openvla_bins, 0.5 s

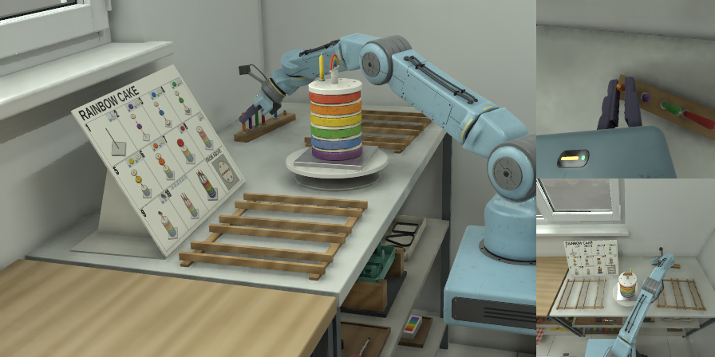R -62 -160 2113, -73 65 22, 1 -31 95, 8. Base. Camera 570, -5 -95 -31

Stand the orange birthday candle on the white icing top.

128 122 126 128 128 128 19 128 128 128
